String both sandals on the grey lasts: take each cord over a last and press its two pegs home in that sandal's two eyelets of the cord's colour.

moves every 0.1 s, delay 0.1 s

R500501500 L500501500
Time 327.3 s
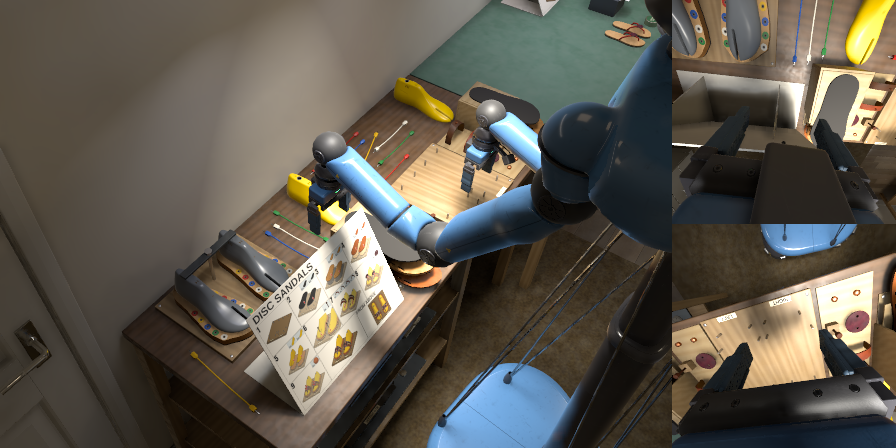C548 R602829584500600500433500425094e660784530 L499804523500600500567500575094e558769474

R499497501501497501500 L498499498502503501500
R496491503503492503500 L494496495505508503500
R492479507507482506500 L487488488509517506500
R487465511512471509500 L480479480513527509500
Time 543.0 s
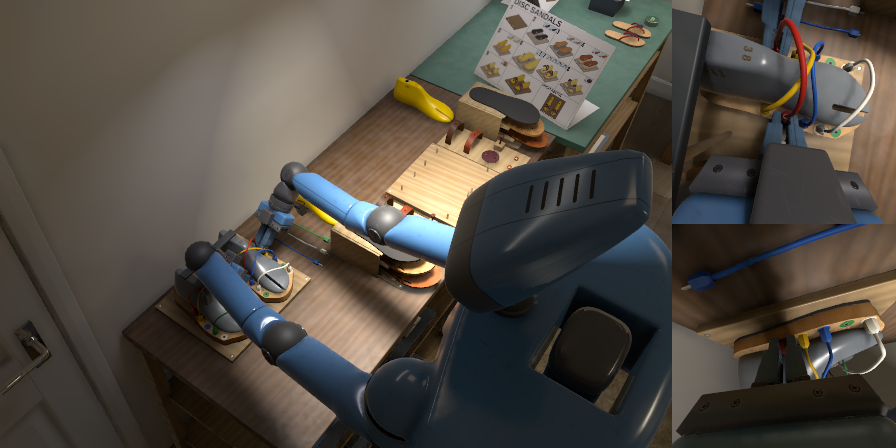C548 R450855539457575450574498433010e534801515 L442856517530587539581498442012e477804434

hold
L500501500
R499500499501500499500
R499496499506500495500
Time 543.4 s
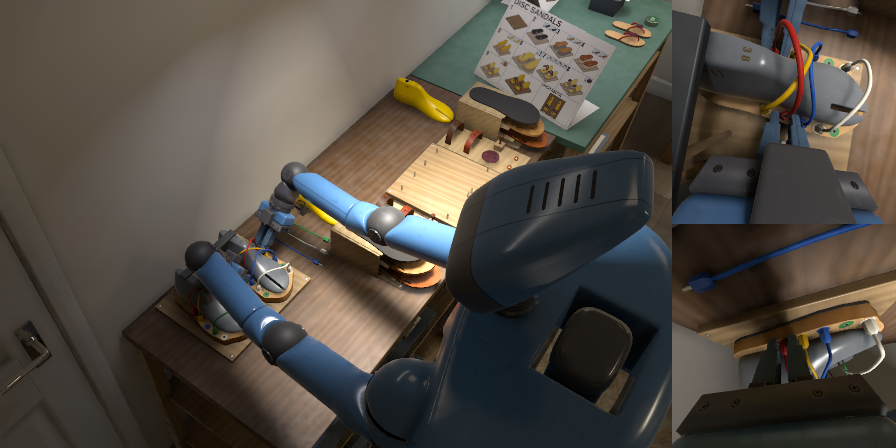C548 R450855539457575451574498433014e534801515 L442855516530587539581498442016e477804433

R500491500511500492500
R500492500508500494500
R500498499503500498500
hold
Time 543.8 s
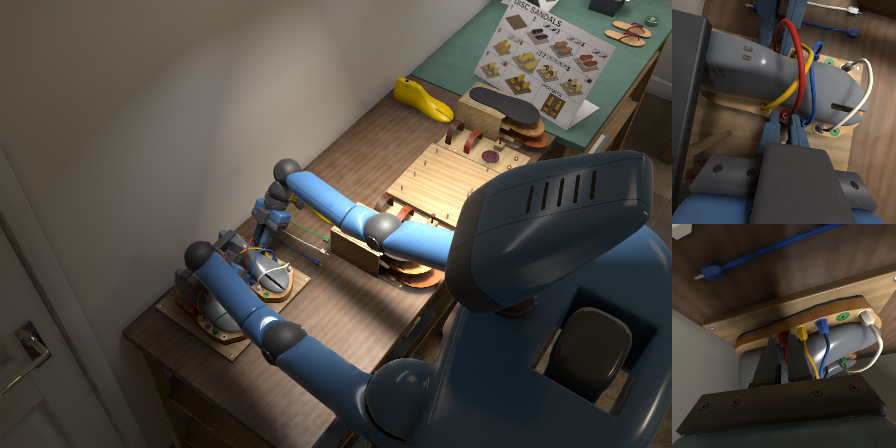C548 R450852539464584459574500433014e532803512 L442855516531587539581498442016e477803433

R501502500500500500493
R500500501
hold
hold
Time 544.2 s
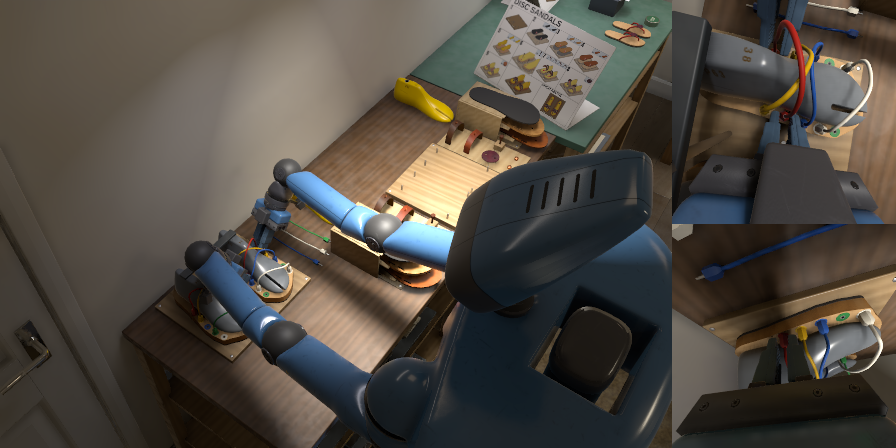C548 R450852539464584460574500433014e532804511 L442855517530587539581498442016e477803434

hold
hold
R500502500
R501508499500500499500
R501514499
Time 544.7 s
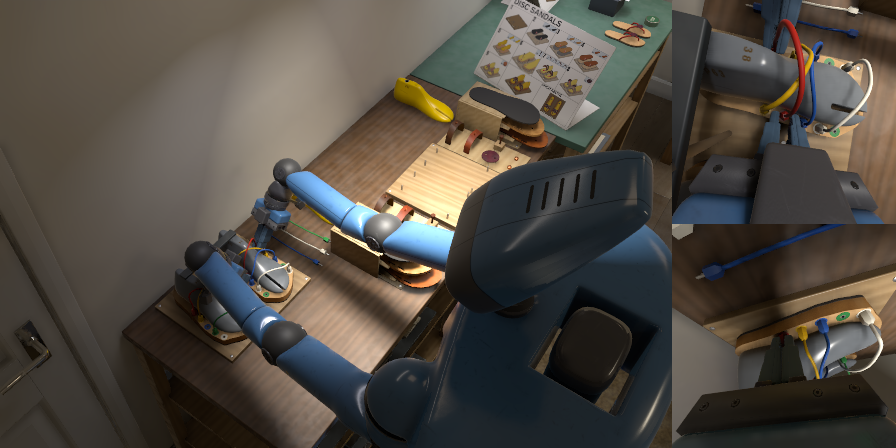C548 R450852539464584460574500433005e532803512 L442855517530587539581498442016e477803434

R501519499501500498500
R501522499501500496500
R500525498
R500526498500500496500
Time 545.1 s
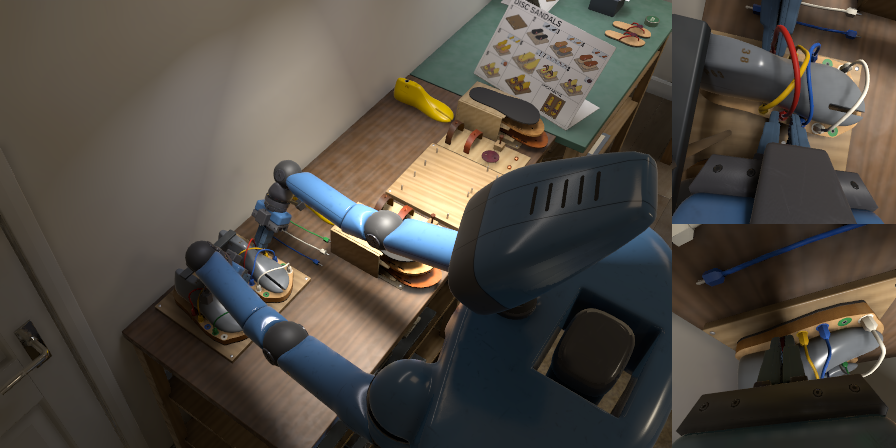C548 R450854540464585460574500433007e531800512 L442855516530587540581499442016e477803434

R500527498
hold
hold
R499524497
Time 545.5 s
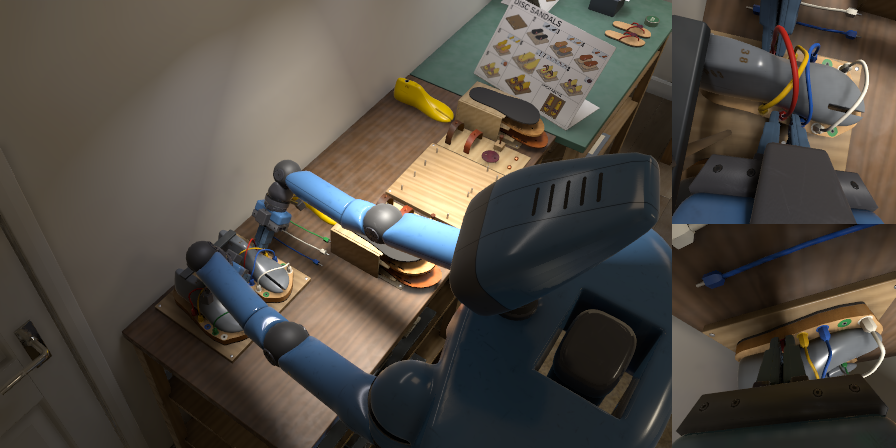C548 R450854540465584459574499433008e531797513 L442855516529587540582499442016e477803434

R499513497501501498500
R499501497500501501508
R498498497500500501500
hold
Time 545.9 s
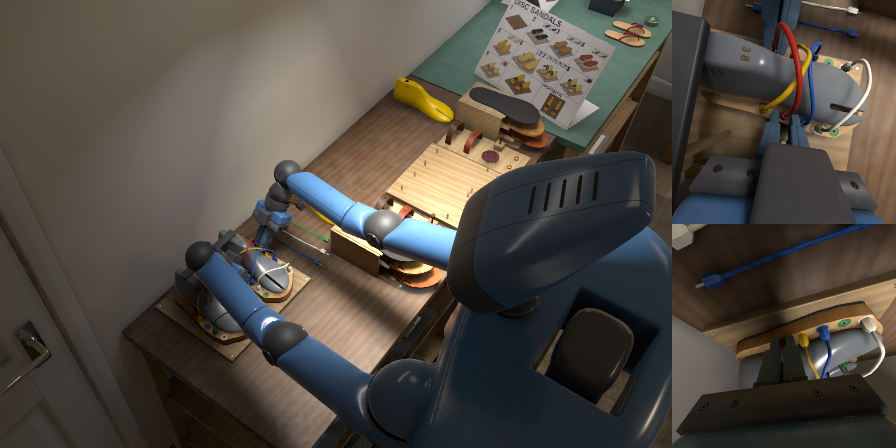C548 R451854540464584459574499433006e532803512 L442856516530587539581498442016e477804433

hold
hold
hold
hold
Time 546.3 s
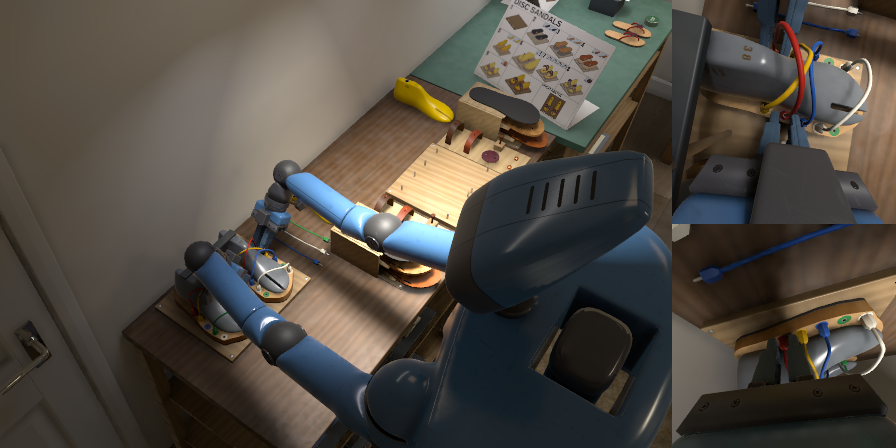C548 R450853539464584459574500433015e532803512 L442855516530587539581498442016e477803433

hold
hold
R501500499
R501496500e501498499 L500497500e499493501
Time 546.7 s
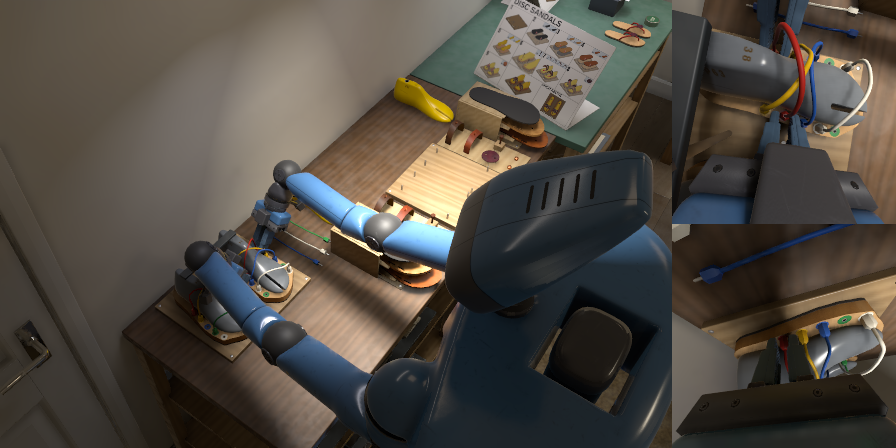C548 R450853539464584459574500433016e532803512 L442855516530587539581498442016e477803433

R500489500e500488500 L500489500e499485501
R500481500e500480500 L500481500e499480500
R501476499e500479500 L501476499e500479500
R501474499e500479500 L501474499e500478500
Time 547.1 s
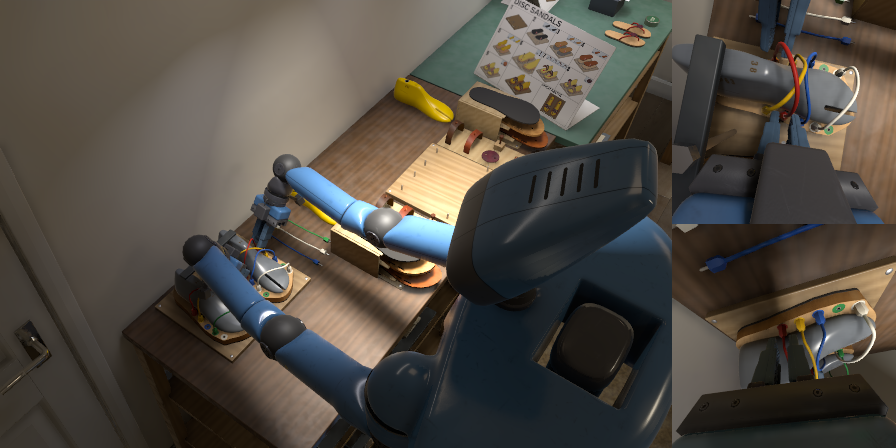C548 R450847539464584459574500433016e532799512 L442849517531587539581498442016e477798434

R500477500e500478500 L501477500e500478500
R500479500e500478500 L501480500e500478500
R500480500e500479500 L500481500e499478500
R500481500e500479500 L500481499e499478500
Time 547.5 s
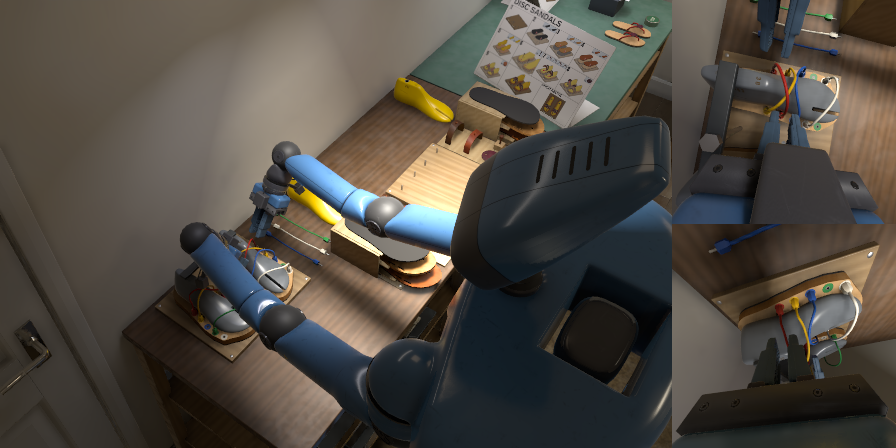C548 R450836539464584459574500433016e532789512 L442838517531587539581498442016e477789434

R500486500e500479500 L500485499e499477500
R500493500e500486500 Le499485500
L500500500500500500500
R500502500
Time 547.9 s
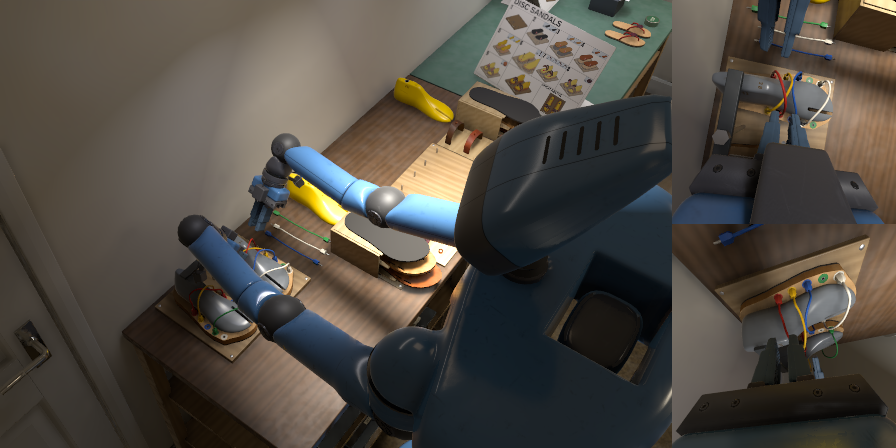C548 R450831539464584459574500433016e532781512 L442833516531587539581498442016e477780434

hold
hold
R500504503505497502500 L501499496500499499500
R499508508512493505500 L502499491499497498500
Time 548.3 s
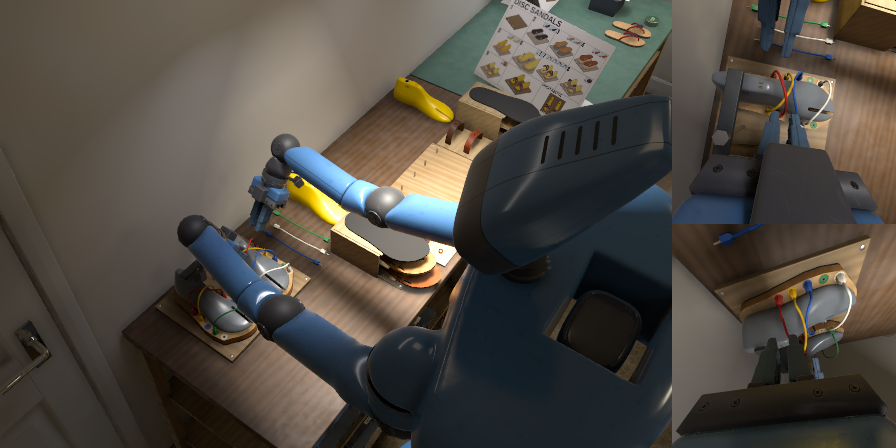C548 R450831539464584459574499433016e532781512 L442833517531587539581498442016e477780434

R498515514521488509500 L502500484499494496500
R498521519530484511507 L502500477499491496511
R499524522536481511500 L502499472499489497500
R500524522540480510521 L504498471499487498533
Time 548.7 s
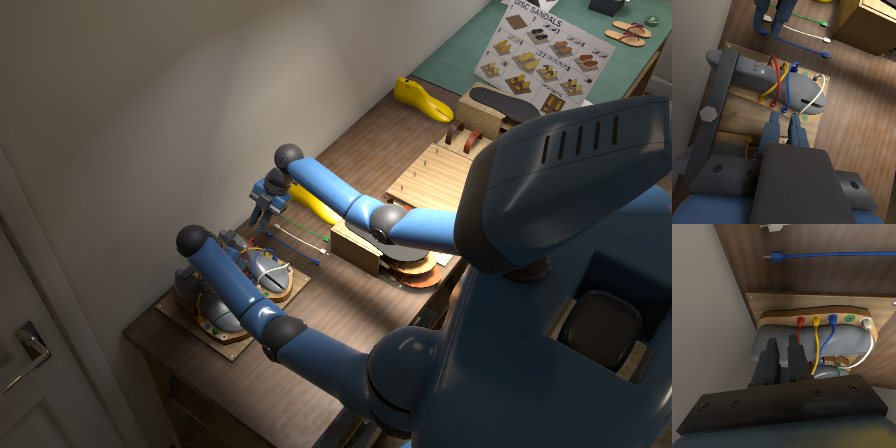C548 R449838547457589484584532456016e535791507 L442832508530586541587493451016e479791428

R502522521542480507500 L504498471499486500500
R503520520543480504521 L503499472498485501529
R504519518544480502500 L502500474498484502500
R505518516544481499500 L501501475499483503500
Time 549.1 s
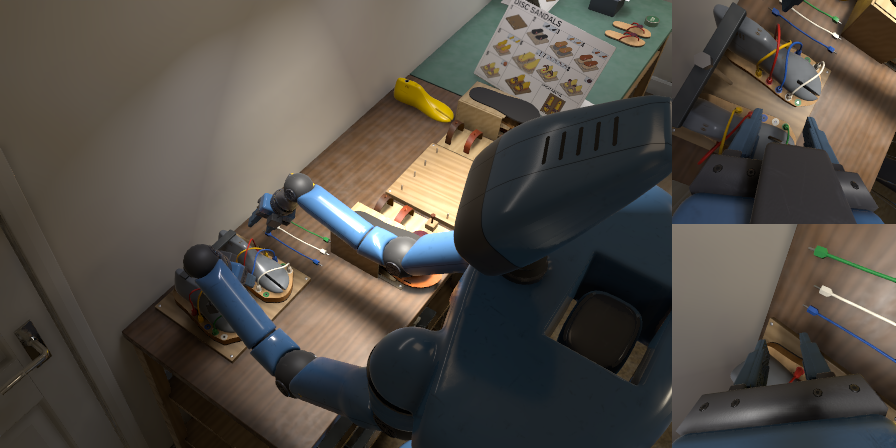C548 R450847556448582524585551511044e544808497 L444831496520587545596492472060e485806418

R507516515543481496500 L501501475499483504500
R508513513542481494500 L500500477499483504500
R507511510536484494500 L500501481500485503500
R506509507528488494500 L500502485500488502500
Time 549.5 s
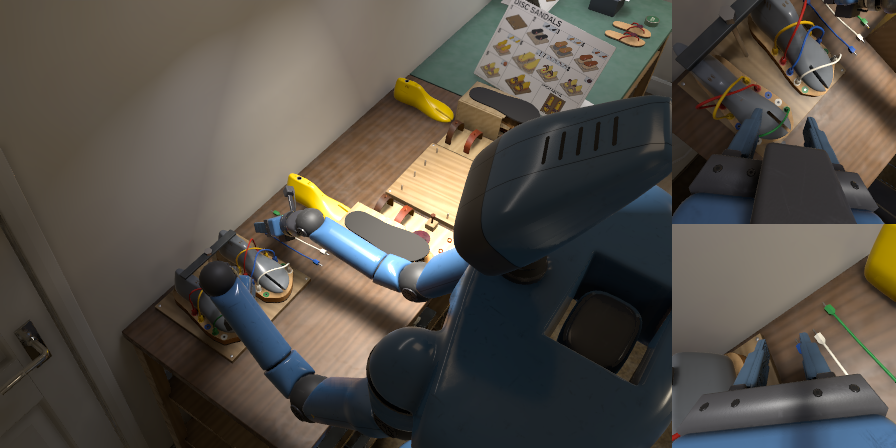C548 R453854562441560554577522560044e553819487 L444831485503588548600498498060e493817409

R504506504518492496500 L500501490500492502500
R502504502510496498500 L500501495500495501500
R501502502505498499500 L500501498
R501502500503499499500
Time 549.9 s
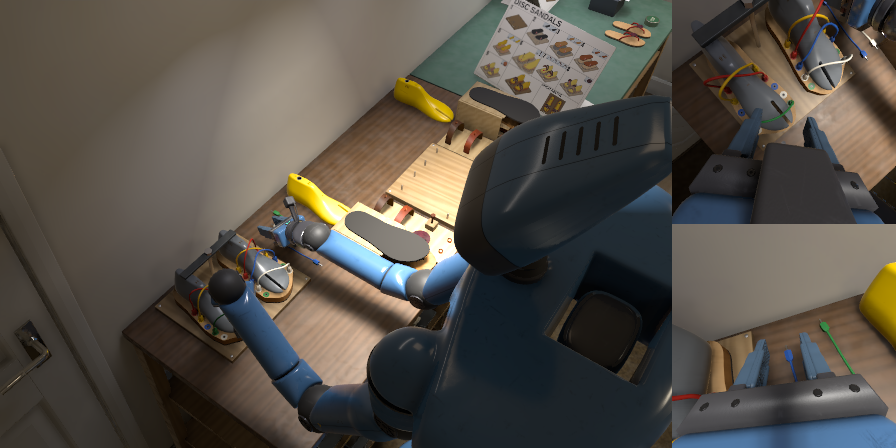C548 R454855564437549561570501571044e557823484 L444831482496588548600500509060e496821406

R501502500 L500501499
hold
hold
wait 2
R499507501499500500482
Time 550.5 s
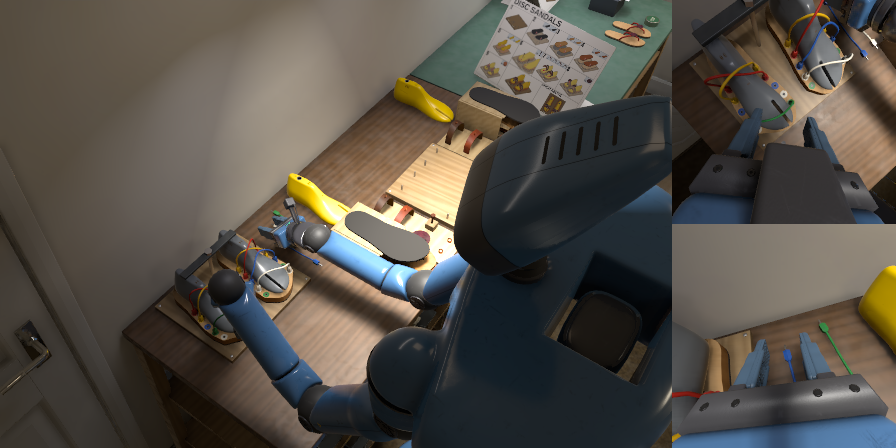C548 R454856564437548561570500572044e558823483 L444831481496588548600500509060e496821406

R498513503
R498516503
R499515502
R500511500
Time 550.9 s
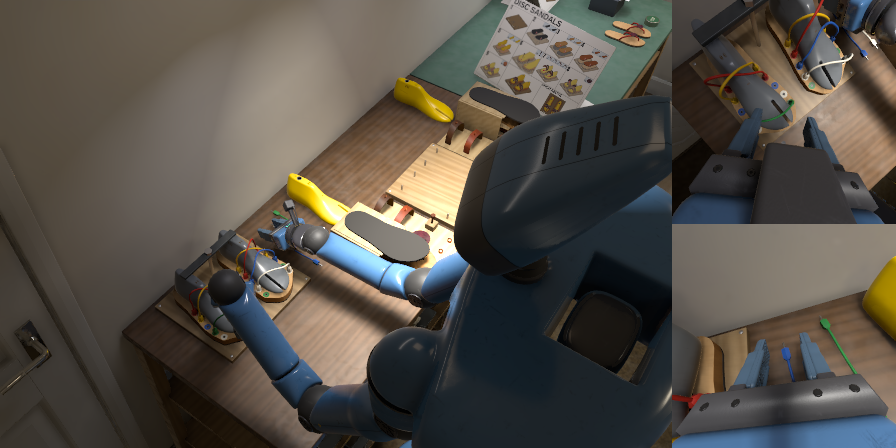C548 R454860565437549561570500572044e556822485 L444831481496588548600500509060e496821406

R500507500
hold
R500502500
hold
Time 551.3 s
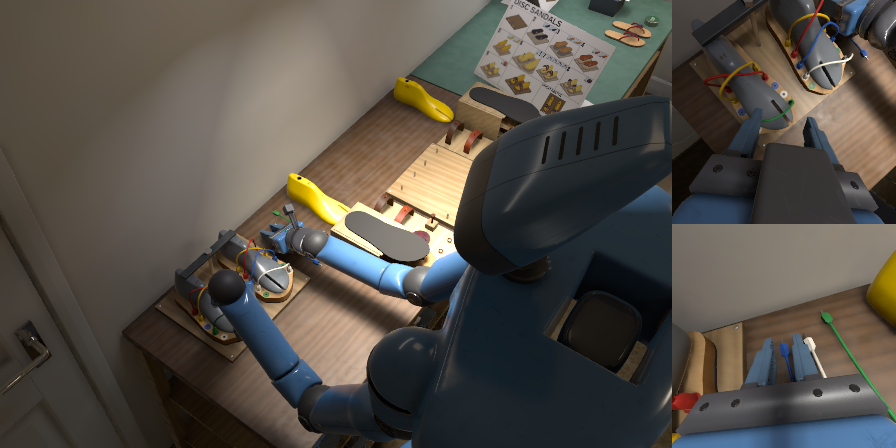C548 R454863565437549561570500572026e556821485 L444831481496588548600500509060e496821406

R500501500500500500474
hold
hold
hold
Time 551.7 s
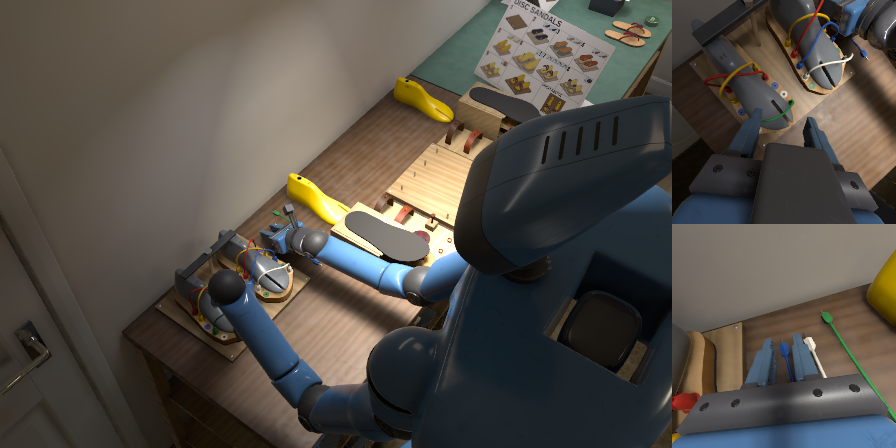C548 R454863565437549561570500572020e556821485 L444831481496588548600500509060e496821406

hold
hold
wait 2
R501493499
R502483499499500499500
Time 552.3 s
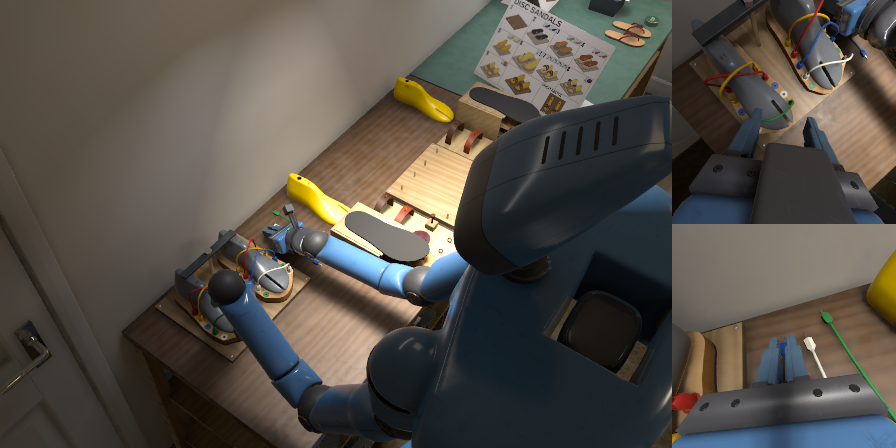C548 R454863565437549561570500572010e556821485 L444831481496588548600500509060e496821406

R506469495494501496500
R510456489488502493500
R514448482483500493500 L500501500500499501500
R516444478480498494500
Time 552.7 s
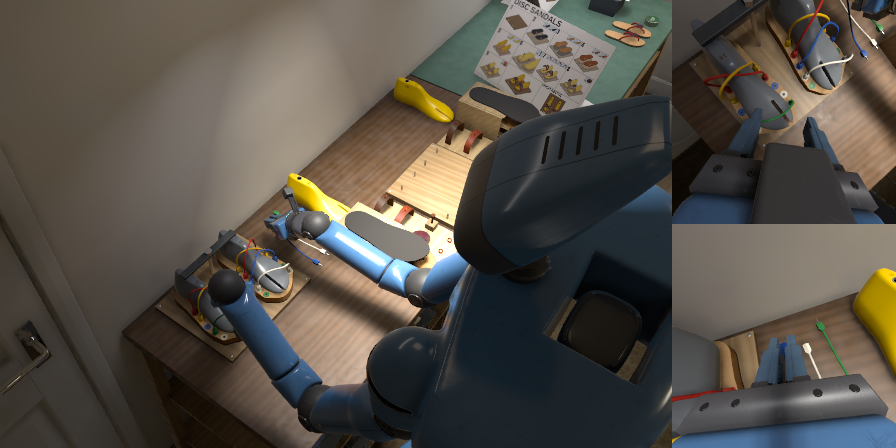C548 R457847561442560555571504570010e557822484 L444831481496588548600500509060e496821406

R515443475478497495500
R514444473477496497500
R512445470477497498500
R509446466478499499500
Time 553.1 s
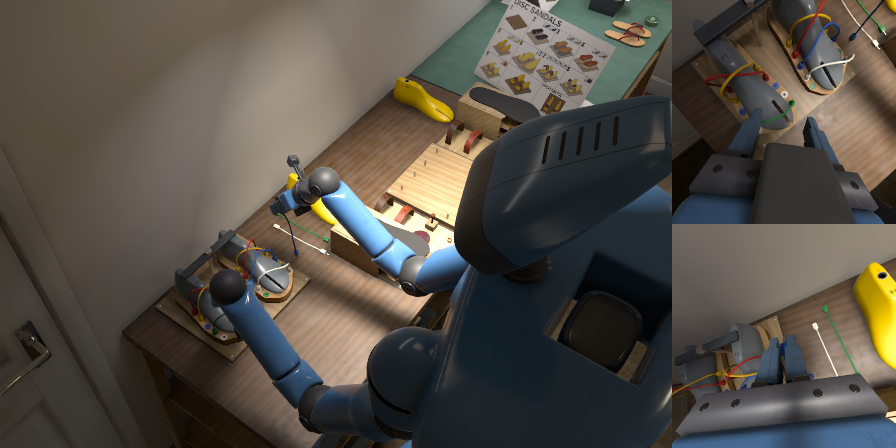C548 R464822550444577530568523569010e553818490 L444831481495588548600500510060e497821406

R503449460478501500500
R496455456478504500500
R485465452479509501500
R475476448480513502500 L500502500
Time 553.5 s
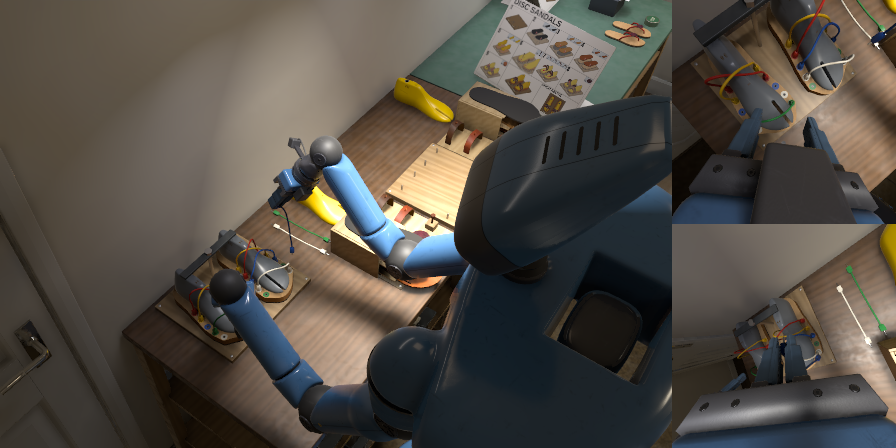C548 R464803535444582509570542558010e545809495 L444831481495588548600500510060e497821406

R466489448482517504500
R461498452484519506500
R465503461487517506500
R474505472490513505500
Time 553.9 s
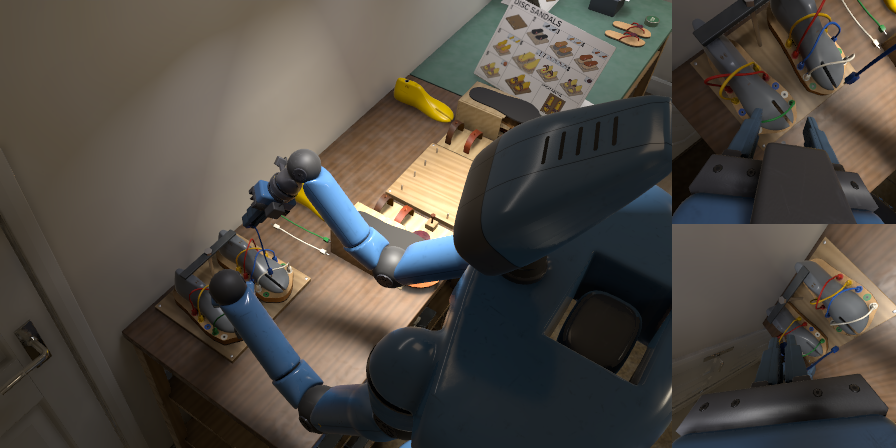C548 R449797511439580500578559522010e536806488 L444832481495588548600500510060e497821405

R484504483494509504500
R491503490497505502500
R495502495498502501500
R498501498499501501500
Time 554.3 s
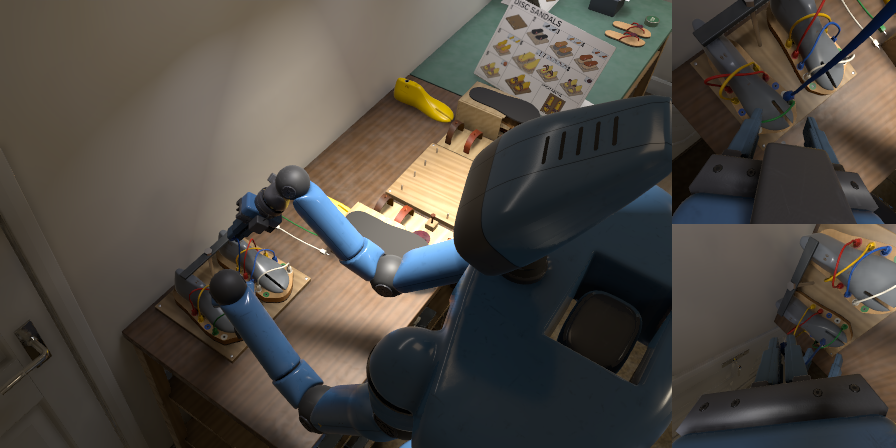C548 R442798504436577501577564508010e535807482 L444832482495588548600500510060e497821405

hold
R500501499
hold
hold
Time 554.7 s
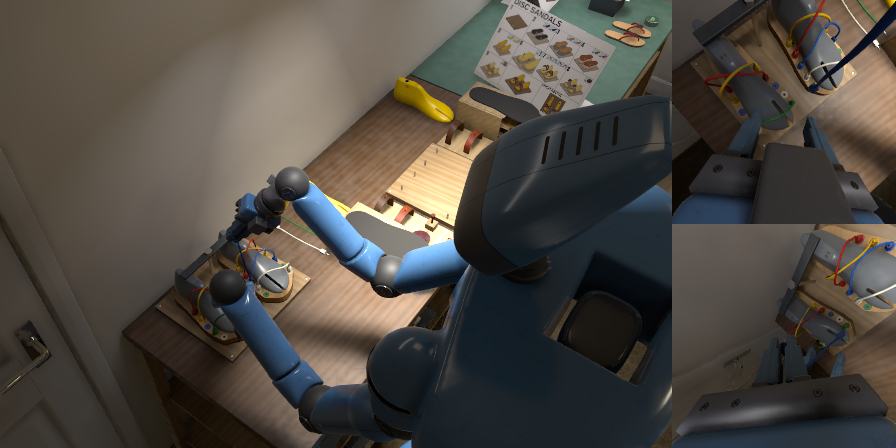C548 R442798503436577501576564507010e535807481 L444832482495588548600500510060e497821405

hold
hold
hold
hold
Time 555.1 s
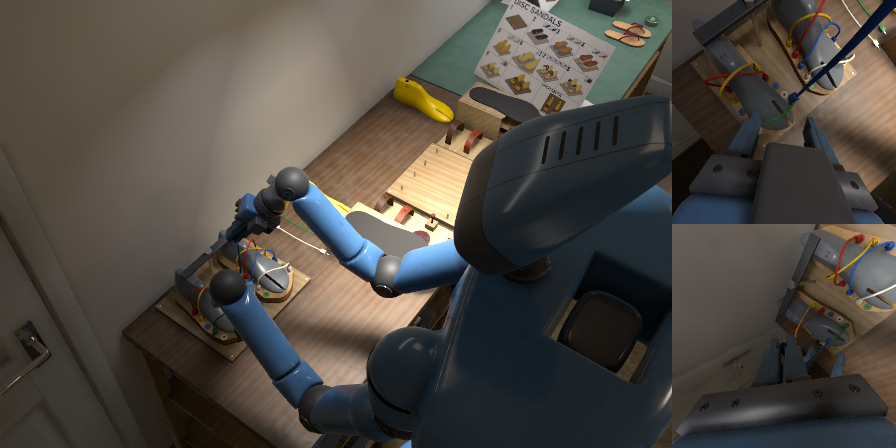C548 R442798503436577501576564507010e535807481 L444832482495588548600500510060e497821405

hold
hold
hold
hold
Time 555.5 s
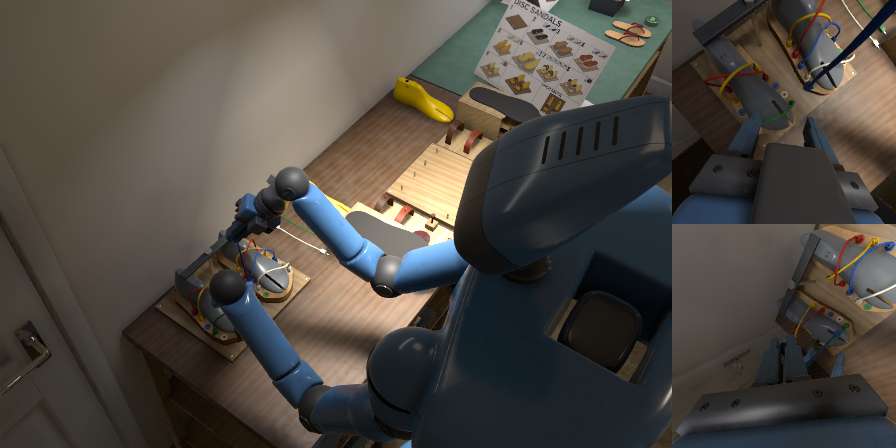C548 R442798503436577501576564507010e535807481 L444832482495588548600500510060e497821405

hold
hold
hold
hold
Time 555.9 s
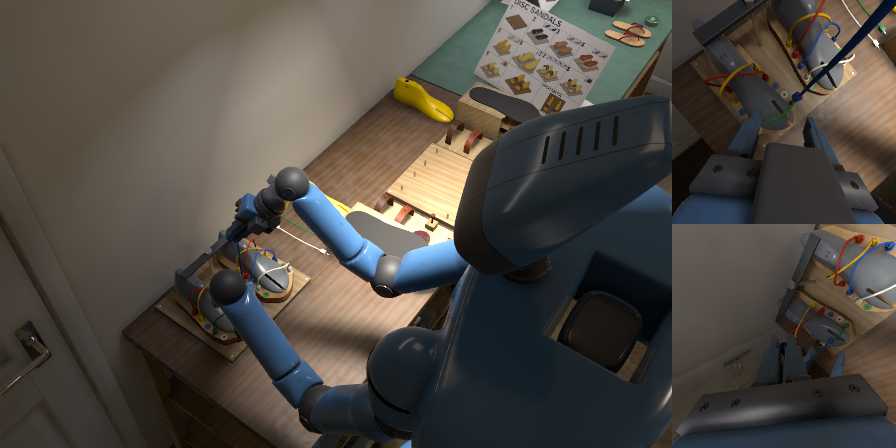C548 R442798503436577501576564507010e535807481 L444832482495588548600500510060e497821405

hold
hold
hold
hold
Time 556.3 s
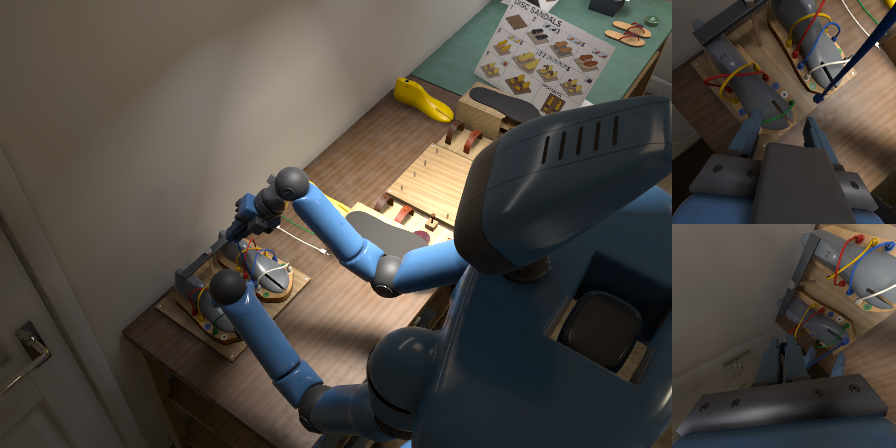C548 R442798503436577501576564507010e535807481 L444832482495588548600500510060e497821405

hold
hold
hold
hold
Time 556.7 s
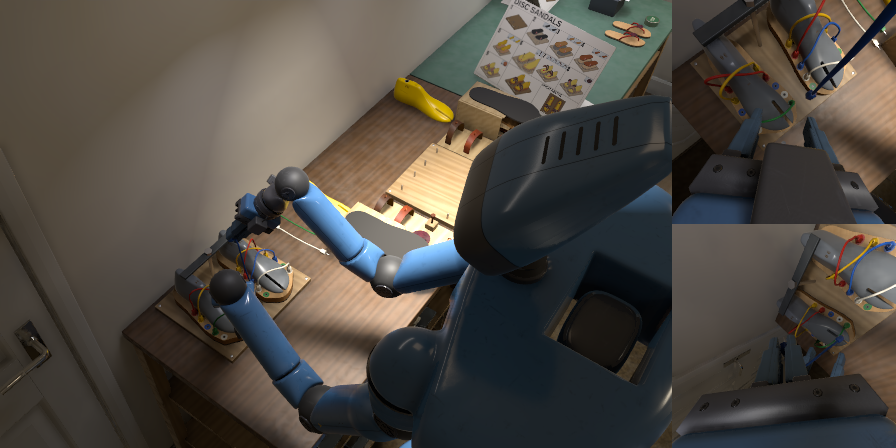C548 R442798503436577501576564507010e535807481 L444832482495588548600500510060e497821405

hold
hold
hold
hold
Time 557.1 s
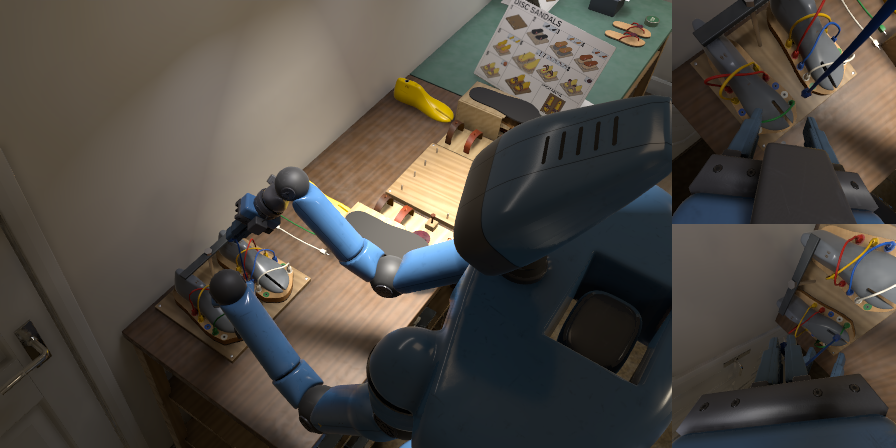C548 R442798503436577501576564507010e535807481 L444832482495588548600500510060e497821405

hold
hold
hold
hold
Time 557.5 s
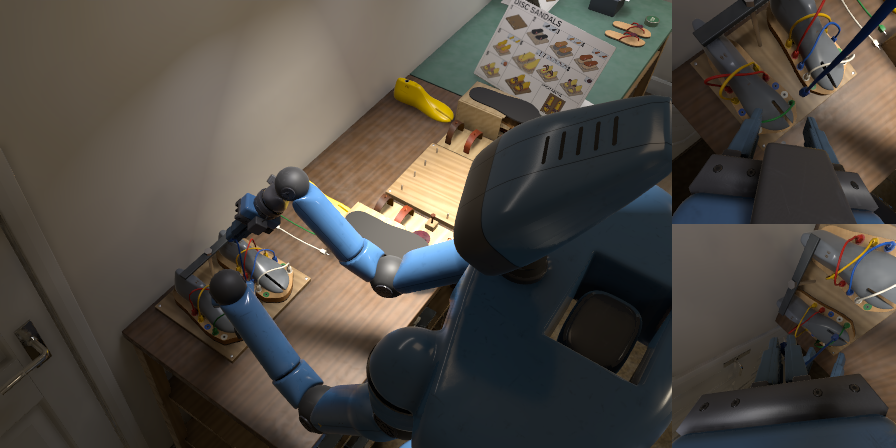C548 R442798503436577501576564507010e535807481 L444832482495588548600500510060e497821405

hold
hold
hold
L508501511500494500480
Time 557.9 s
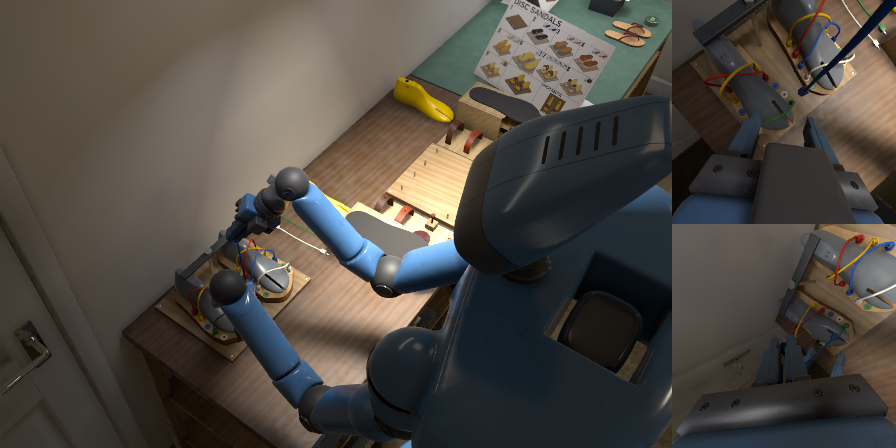C548 R442798503436577501576564507010e535807481 L444832482495588548600500510060e497821405

L514501522500488501468
L512500523500490501500
L507500518500494501500
L502501511500497500500
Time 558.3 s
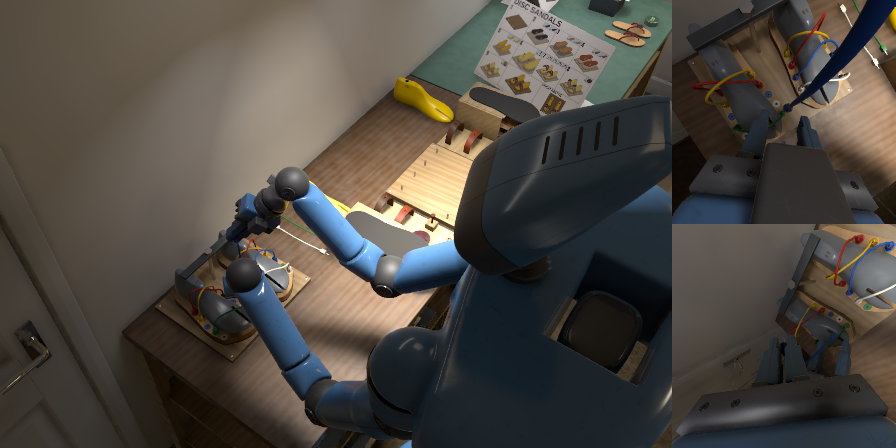C548 R442798503436577501576564507010e535807481 L448831490488588546597501523034e500821409

L500501504
hold
hold
hold
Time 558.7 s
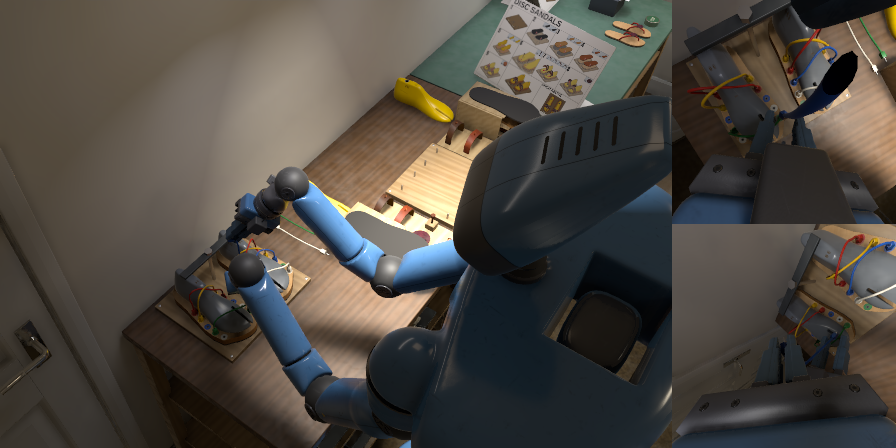C548 R442798503436577501576564507010e535807481 L448832492487588546597501524028e500820411

hold
hold
L500501500
hold
hold
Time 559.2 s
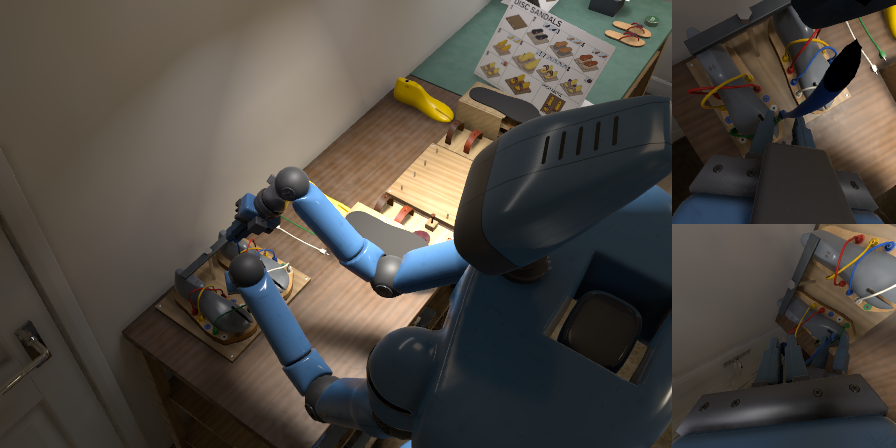C548 R442798503436577501576564507010e535807481 L449832492487588546597501524028e500820411

L499501501
L497502501500500500472
hold
hold
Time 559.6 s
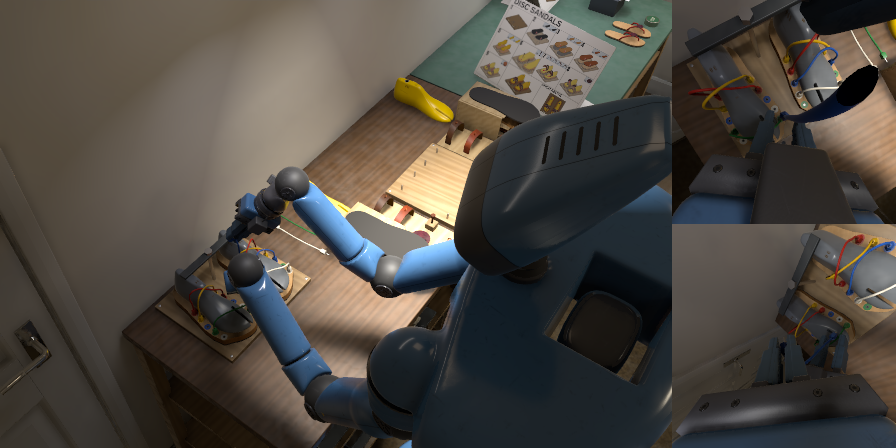C548 R442798503436577501576564507010e535807481 L448832492487588546597501524028e500819411

hold
hold
hold
hold
hold
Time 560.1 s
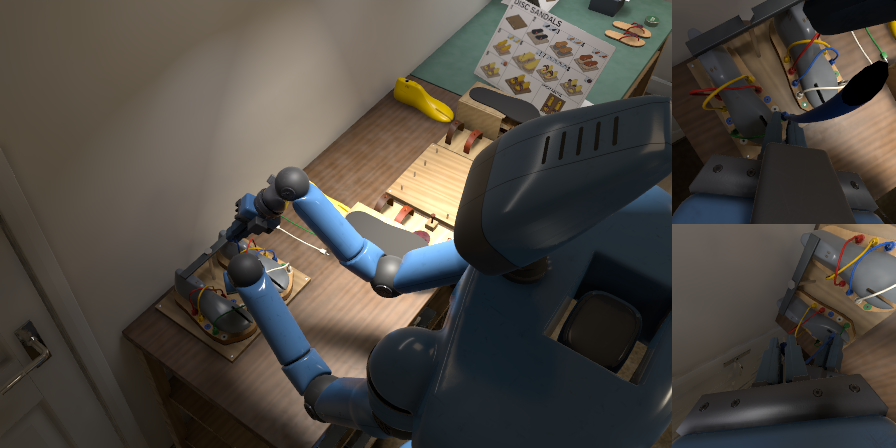C548 R442798503436577501576564507010e535807481 L448832492487588546597501524011e500819411

R500508501496501497500 L494501497498505500500
R500518501491503494500 L487502493496512500500
R499533502484507489500 L475504487494523499500
R499546503477511484500 L465506480493533498500
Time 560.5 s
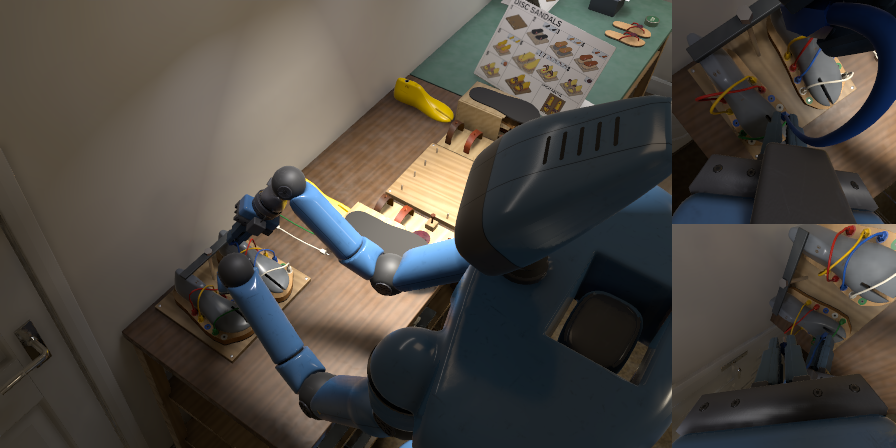C548 R442803504441580496581559499010e534807482 L444832490494590544599502511011e497818411

R499554502473514481500 L461509476495537497500
R499557501473516480500 L461513474499538496500
R499558499476517482500 L465517477503535496500
R499556497478518484500 L470522482505530497500
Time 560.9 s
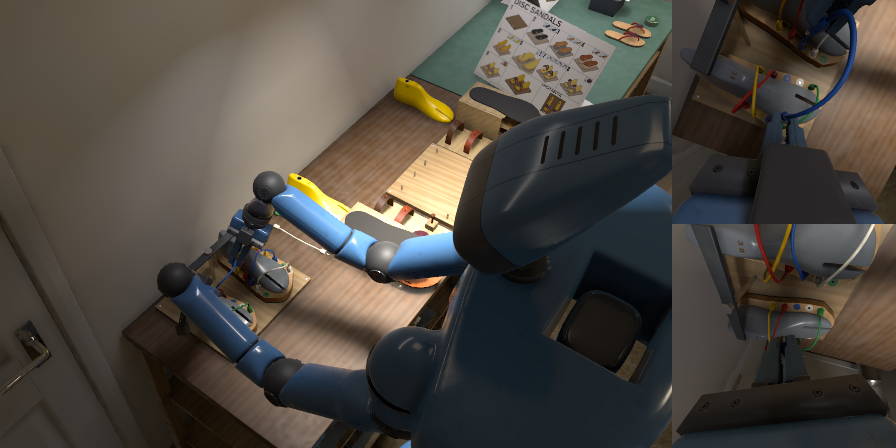C548 R441827504462588472589526462010e532802488 L427837479521591535590496457011e479806412

R498551494483515487500 L480526488505522499500
R495542491490510492500 L492527496504513500500
R494530491496506496500 L501524502503506501500
R496518493 L504516504
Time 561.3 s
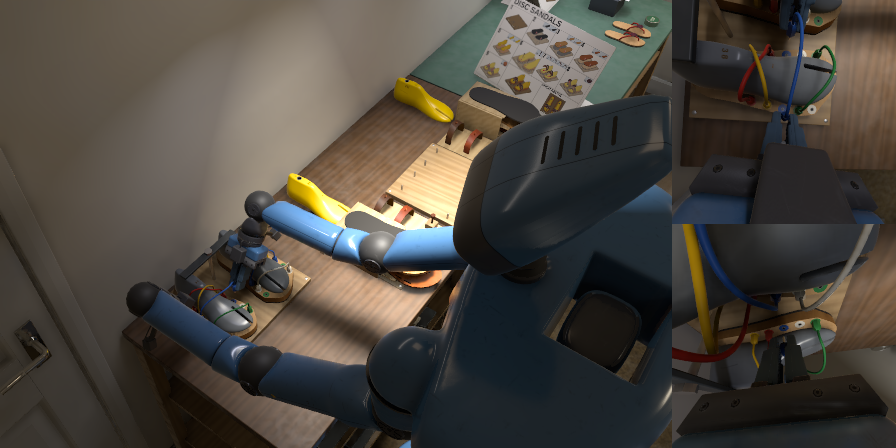C548 R439848501471587460582501442010e529796491 L420847476533588534574498433011e468794412

R498509495500500500500 L504509504
R499505498 L503505503
hold
R500501500 L500502500
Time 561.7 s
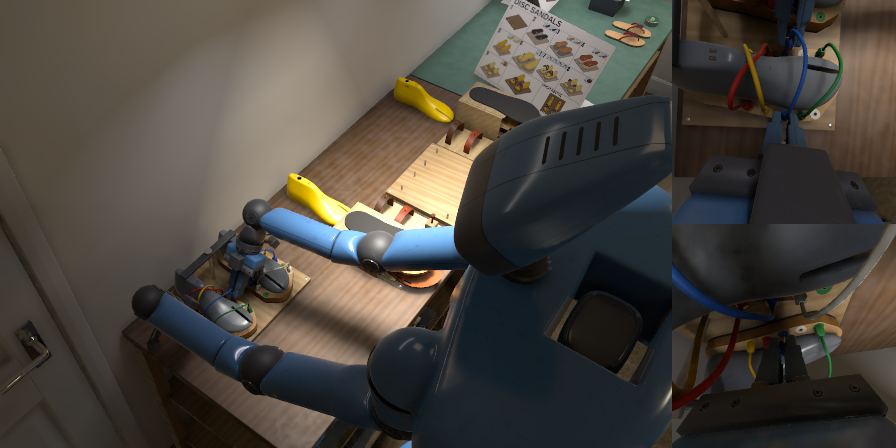C548 R438851500471587459581500441010e528795490 L421851477533588535574499432011e469794413

hold
hold
hold
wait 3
R500503499499500501500 L501502501499500499500
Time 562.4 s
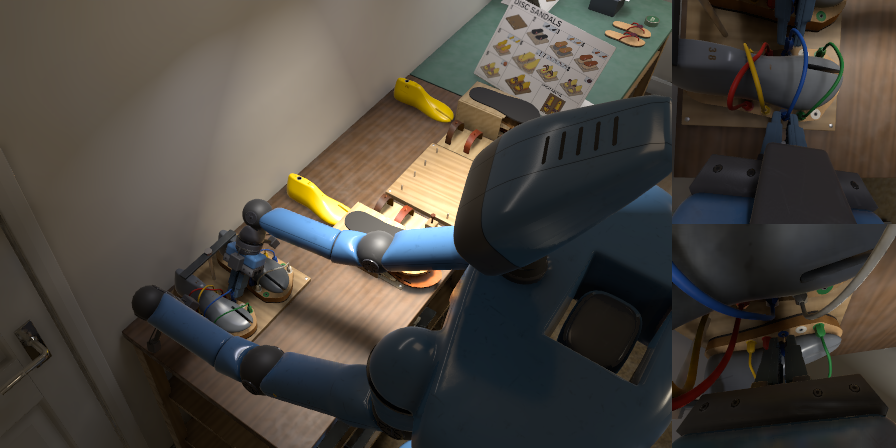C548 R438851500471587460581500441010e528795490 L421851477533588535574499433011e469794413

R500504499 L502503501
R500505500499500501500 L501504501
R500505500 L501506500
R500506500 L500506500
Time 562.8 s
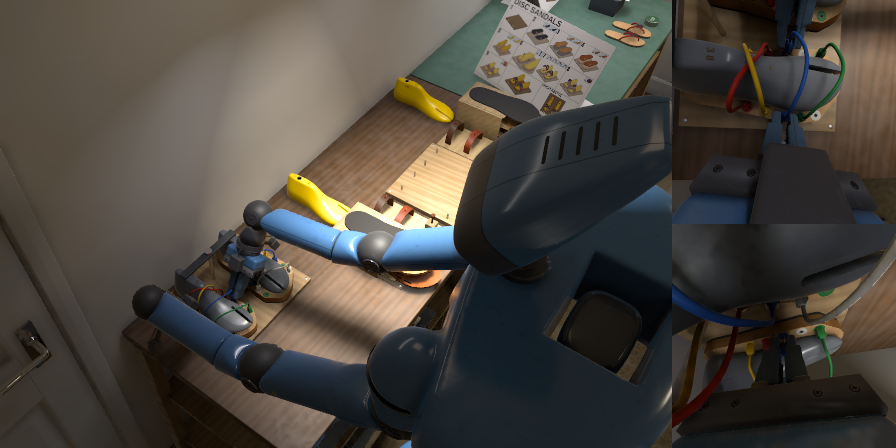C548 R438852500470586458581500442010e528795490 L422852477533588534574498433011e468793414

R500506500 L500506499
hold
R500504500
hold
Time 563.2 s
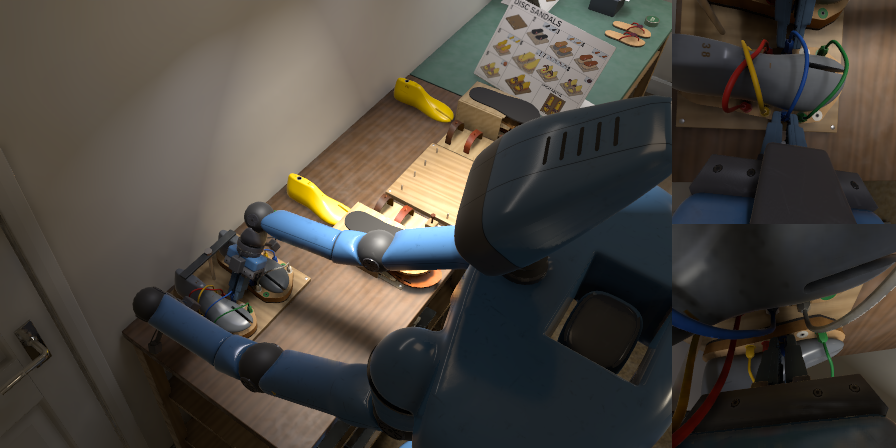C548 R438853500469585458581501442010e528795490 L422853477533588534574498433011e468793414

hold
R500510500501500498500 L501511500498500500500
R500516499502500497500 L501517500
R501517499502500497500 L501517500498500500500
R501519499502500497500 L501518499497500500500
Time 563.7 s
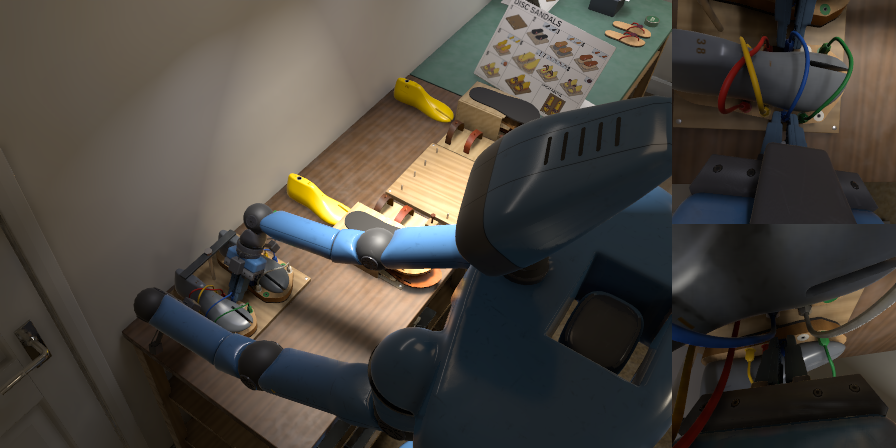C548 R438855499470586459581500442010e526793491 L422855478533588534574498433011e467791414

R501517500 L501516500
R501516500 L501515500
hold
R501514500 L501514500
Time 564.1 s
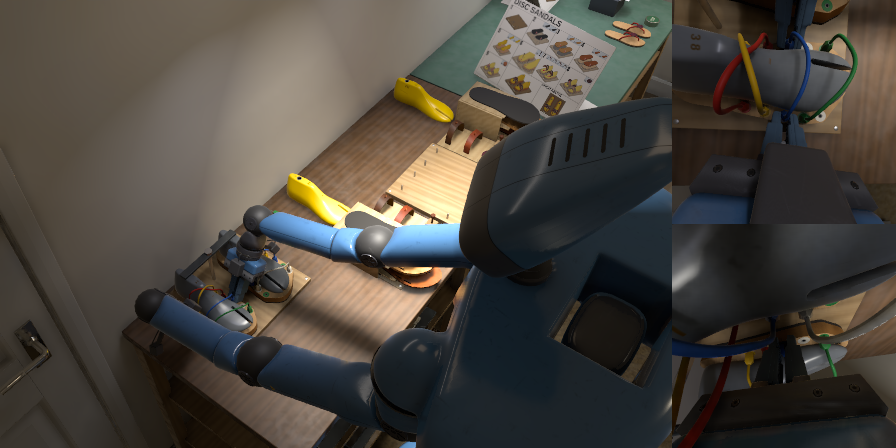C548 R438856499470586460581501442010e525791491 L422856477533588533574498433011e466789415

R501508500500500498500 L501507500499500500500
R501501500500500499500 L501501500500500500500
R501500500 L501499500
R501499500 L501499500500500500500
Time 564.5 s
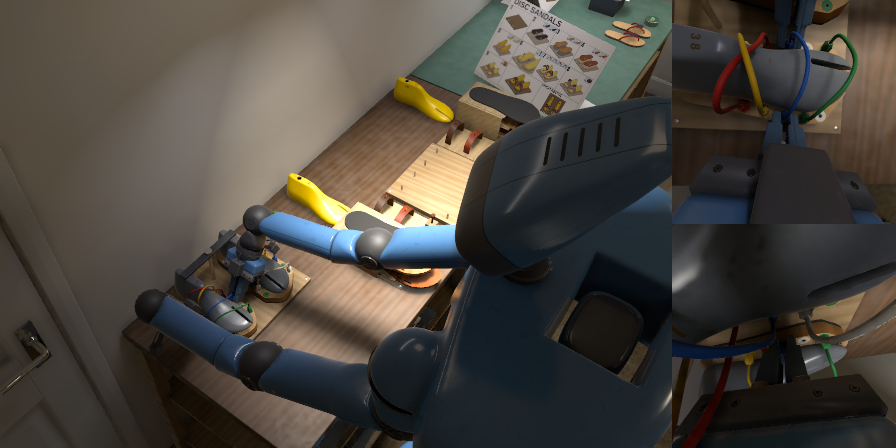C548 R438856499471586459581500442010e527794490 L422856477533588534574498433011e468793414

hold
hold
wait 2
L501497501
hold
